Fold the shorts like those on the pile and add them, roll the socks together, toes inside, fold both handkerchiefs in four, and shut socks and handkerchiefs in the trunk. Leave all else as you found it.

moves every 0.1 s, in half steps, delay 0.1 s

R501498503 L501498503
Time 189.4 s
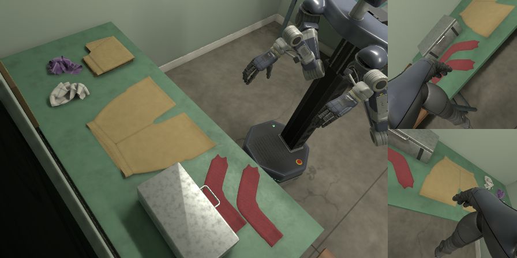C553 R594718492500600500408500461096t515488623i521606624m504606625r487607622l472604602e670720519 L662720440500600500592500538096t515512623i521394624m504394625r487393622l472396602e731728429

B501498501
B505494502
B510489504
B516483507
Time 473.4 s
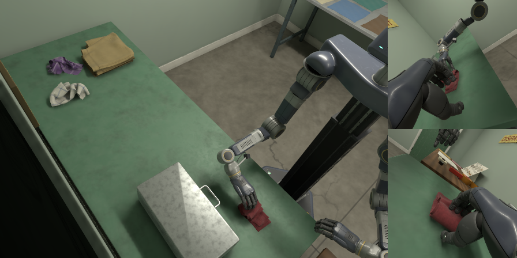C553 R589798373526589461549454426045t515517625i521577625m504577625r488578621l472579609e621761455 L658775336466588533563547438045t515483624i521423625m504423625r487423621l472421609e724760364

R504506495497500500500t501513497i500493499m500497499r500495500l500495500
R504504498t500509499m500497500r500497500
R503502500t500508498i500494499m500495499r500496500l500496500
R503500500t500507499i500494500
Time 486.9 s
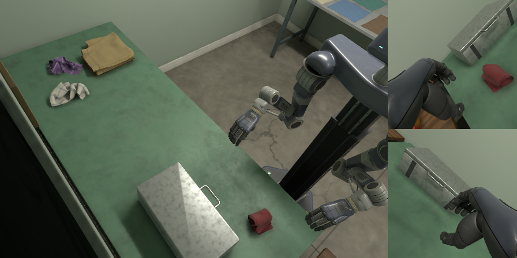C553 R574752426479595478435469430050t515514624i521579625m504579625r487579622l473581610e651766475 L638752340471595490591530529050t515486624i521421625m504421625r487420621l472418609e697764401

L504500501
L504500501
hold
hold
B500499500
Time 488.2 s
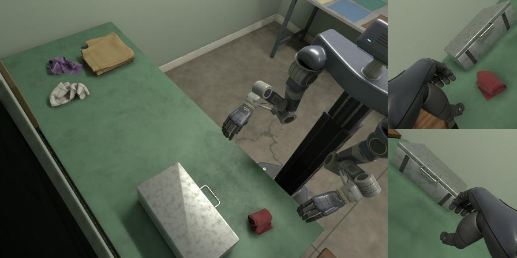C553 R566752435479595478436469430050t515514624i521579625m504579625r487579622l473581610e642766484 L631752349471595490591530529050t515486624i521421625m504421625r487420621l472418609e688764411

B506457503
B507453503
B508449503
B509446503
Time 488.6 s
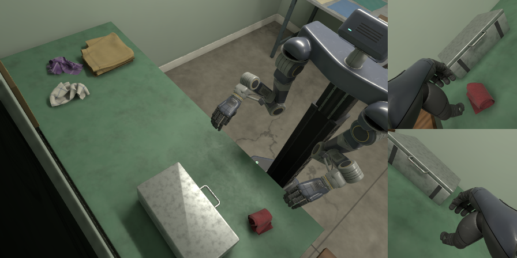C553 R553752448479595478437469429050t515514624i521579625m504579625r487579622l473581610e629766498 L619752363471595490590530530050t515486624i521421625m504421625r487420621l472418609e676764425

B509443503
B509440504
B510437504
B510434504
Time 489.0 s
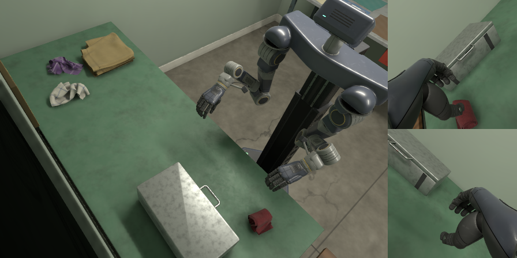C553 R536752465480595477437470428050t515514624i521579625m504579625r487579622l473581610e611766516 L602752380471595490590530531050t515486624i521421625m504421625r487420621l472418609e659764443

B510432504
B511431505
B512430505
B511429505
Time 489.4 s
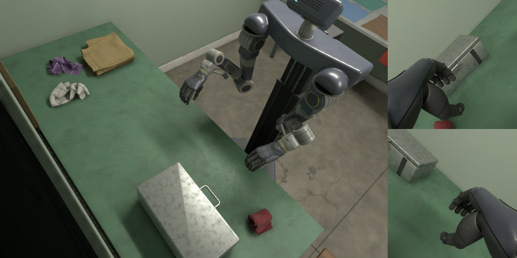C553 R515752485480595477438469428050t515514624i521579625m504579625r487579622l473581610e589766537 L583752402472595489590530532050t515486624i521421625m504421625r487420621l472418609e639764465

B511428504
B511428504
B511428504
B511429505
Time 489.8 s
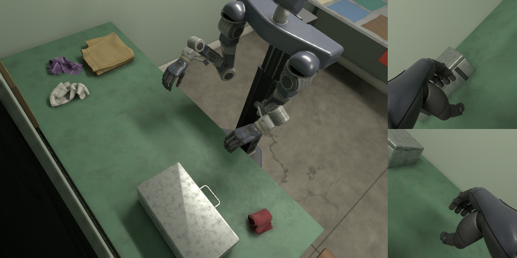C553 R492752506480595477439469427050t515514624i521579625m504579625r487579622l473581610e566766559 L562752424472595489589530533050t515486624i521421625m504421625r487420621l472418609e616764487

B511430505
B511431505
B511432504
B510434504
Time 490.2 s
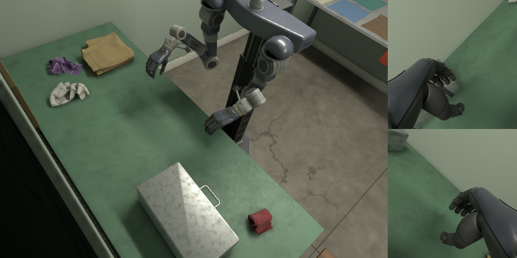C553 R470752527481595476440469426050t515514624i521579625m504579625r487579622l473581610e543766580 L540752445472595488589530535050t515486624i521421625m504421625r487420621l472418609e595764510

B510437504
B510440504
B509442504
B508445503
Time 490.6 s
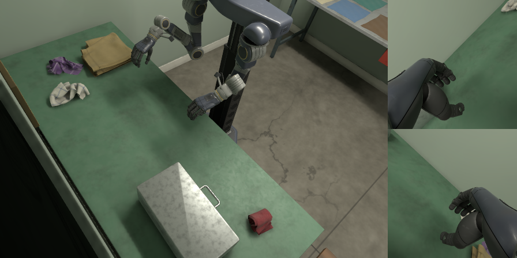C553 R450752545481595476441469425050t515514624i521579625m504579625r487579622l473581610e522766599 L521752464472595488588530536050t515486624i521421625m504421625r487420621l472418609e574764529

B508449503
B507453503
B507457503
B506461502
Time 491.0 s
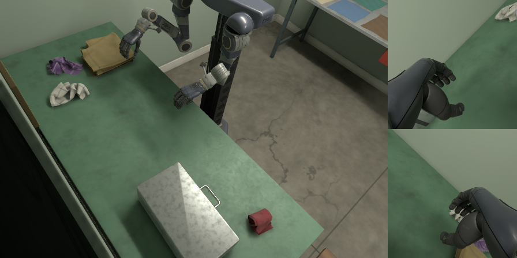C553 R433752560481595476442469425050t515514624i521579625m504579625r487579622l473581610e505766614 L505752479472595488588530537050t515486624i521421625m504421625r487420621l472418609e558764545

B505466502
B504470502
B504475502
B503480501
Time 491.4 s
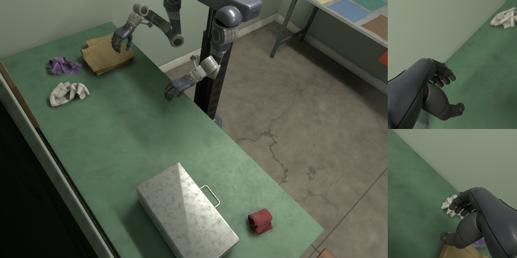C553 R421752569481595476442469424050t515514624i521579625m504579625r487579622l473581610e493766625 L494752490472595488588530537050t515486624i521421625m504421625r487420621l472418609e546764556

B503485501
B502489501
hold
hold
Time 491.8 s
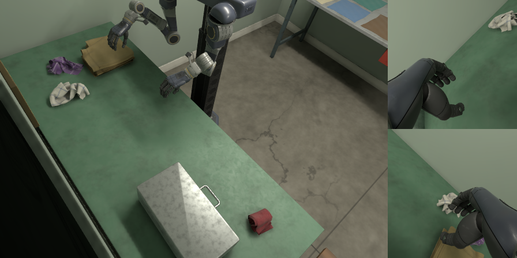C553 R416752574482595476443469424050t515514624i521579625m504579625r487579622l473581610e488766629 L489752494472595487588530538050t515486624i521421625m504421625r487420621l472418609e541764561

hold
hold
hold
hold
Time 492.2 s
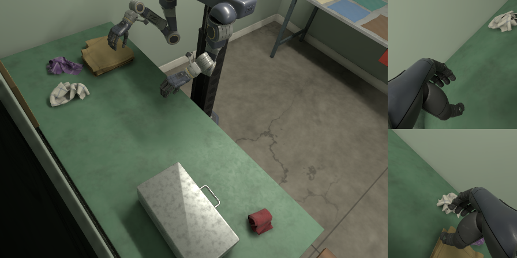C553 R417752574481595476443469424050t515514624i521579625m504579625r487579622l473581610e488766630 L489752494472595488587530538050t515486624i521421625m504421625r487420621l472418609e541764561

B501499500
B504490500
B509476500
B514462500
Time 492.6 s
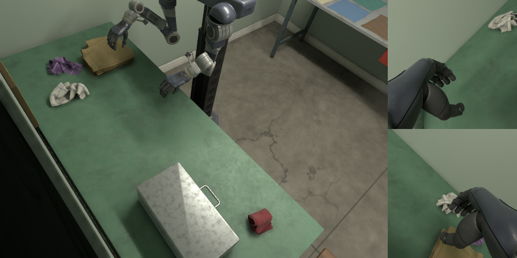C553 R416752574481595476443469424050t515514624i521579625m504579625r487579622l473581610e486766630 L488752494472595488587531538050t515486624i521421625m504421625r487420621l472418609e540764561

B518453500
B519451500
B517455500
B513466500
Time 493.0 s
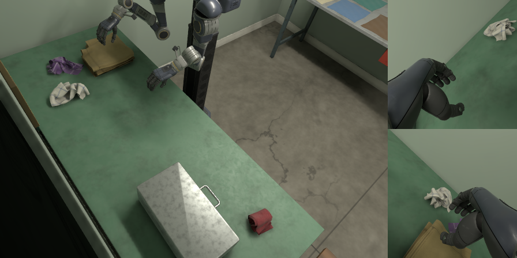C553 R397752585482595476443469424050t515514624i521579625m504579625r487579622l473581610e469766640 L470752506472595487588530537050t515486624i521421625m504421625r487420621l472418609e522764572

B507481500
hold
hold
hold
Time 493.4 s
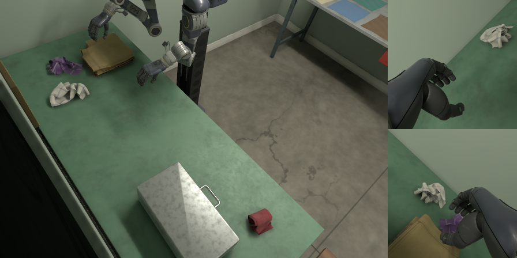C553 R387752590482595475443469424050t515514624i521579625m504579625r487579622l473581610e460766646 L460752511473595487588530538050t515486624i521421625m504421625r487420621l472418609e513764577

hold
hold
hold
hold
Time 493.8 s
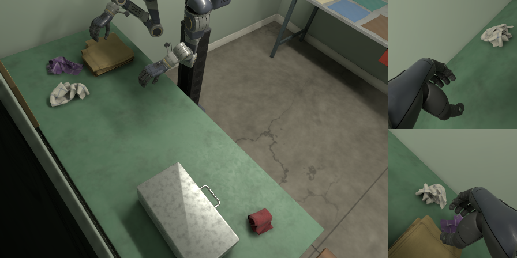C553 R389752589481595476443469424050t515514624i521579625m504579625r487579622l473581610e460766645 L462752510472595488588530538050t515486624i521421625m504421625r487420621l472418609e514764576

hold
hold
hold
R477508487504496498500 L466506504501506499500
